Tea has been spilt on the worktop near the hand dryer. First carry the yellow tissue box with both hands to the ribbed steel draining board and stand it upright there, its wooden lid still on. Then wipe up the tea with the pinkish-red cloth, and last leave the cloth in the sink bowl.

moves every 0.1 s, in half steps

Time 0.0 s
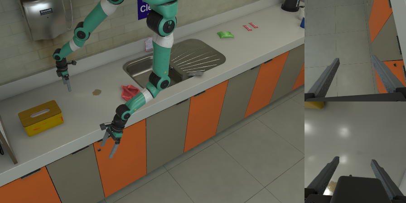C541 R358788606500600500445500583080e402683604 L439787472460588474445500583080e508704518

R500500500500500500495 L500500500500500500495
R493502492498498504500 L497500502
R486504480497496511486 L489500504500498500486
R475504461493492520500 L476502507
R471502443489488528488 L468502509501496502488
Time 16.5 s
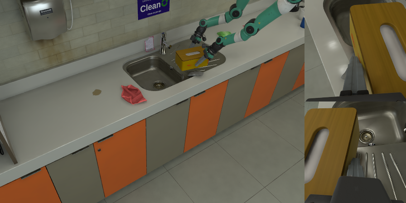C541 R568781696454579459456520588000e647701710 L579782662440580505483481597000e652692632

B502496486
B502496487
B501497489
B501497491
B501498494
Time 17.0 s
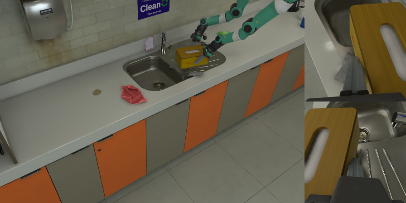C541 R568781703452579462460520590000e648701713 L579782668441580508487481597000e650692635

B501499496
hold
B500500498
B500499496
B501498493
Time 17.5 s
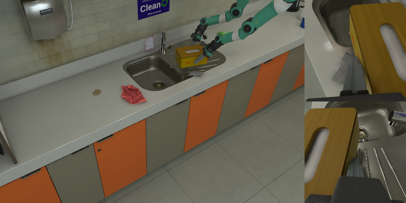C541 R569781705452579462462520590000e649701714 L578782670441580509489481597000e650692636

B501497491
B502496489
B502496487
B502495485
B502495484
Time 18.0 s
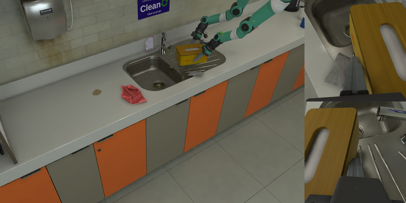C541 R570781712450579465466520592000e650701717 L578782677441580512493481598000e648692639

B502495483
B502495483
B502495483
B502495484
B502496485
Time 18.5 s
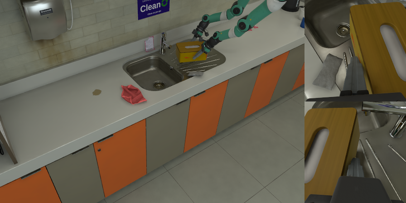C541 R572781720448579468471520594000e652701721 L578782685442580515499481598000e645692644

B502496487
B501497489
B501497491
B501498494
B500499497
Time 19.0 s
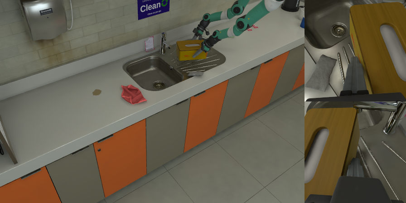C541 R574781726447579470475520595000e654701724 L578782691443580518503481598000e644692647

hold
B500500498
B501499495
B501497492
B502497490
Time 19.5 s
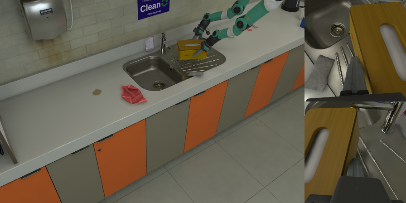C541 R575781729446579471477520595000e655701725 L579782693443580519504481598000e643692648

B502496488
B502496486
B502495485
B502495484
B502495483
